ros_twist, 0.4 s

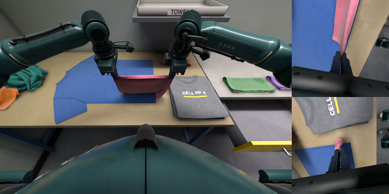R 484 -116 1011, 23 0 -97, -97 0 -23, 4. L 482 137 1011, 23 0 -97, -97 0 -23, 4. Base. Head 0 50. Camera 106 0 1310, 64 0 -77, 0 -100 0

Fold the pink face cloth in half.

right_twist: {linear: {x: -0.087, y: 0.001, z: -0.061}, angular: {x: 0.00, y: 0.20, z: 0.00}}
right_gripper: {position: 0.000}
left_twist: {linear: {x: -0.089, y: 0.000, z: -0.063}, angular: {x: 0.00, y: 0.19, z: 0.00}}
left_gripper: {position: 0.000}
cmd_vel: {linear: {x: 0.000, y: 0.000}, angular: {z: 0.000}}
head: {pan: 0.00, tilt: 0.00}
